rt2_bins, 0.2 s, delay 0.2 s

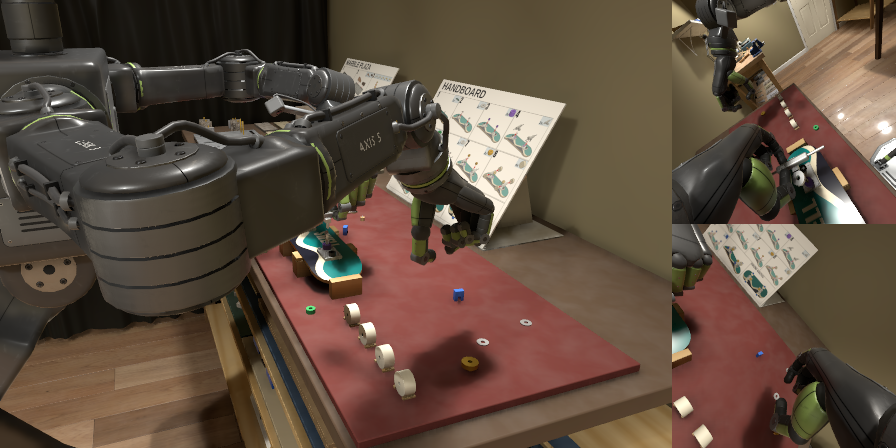R 473 -298 129, 0 1 -100, 94 34 0, 12, tips 17 28 107, 17 66 108, 6 44 74, -10 41 66, -22 39 60. L 416 -66 110, -9 -4 -100, -1 100 -4, 0, tips 18 -35 106, 19 -55 108, 7 -45 63, -10 -42 56, -22 -42 51. Base. Camera 136 -851 425, 31 88 -36, 94 -34 -1

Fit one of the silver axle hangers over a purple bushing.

0 128 128 128 128 128 128 223 128 128 128 128 128 128 128 128 128 128 128 128 128 128 128 128 128 128 128 128 128 255 128 128 128 128 128 128 128 128 128 128 128 128 128 128 128 128 128 128
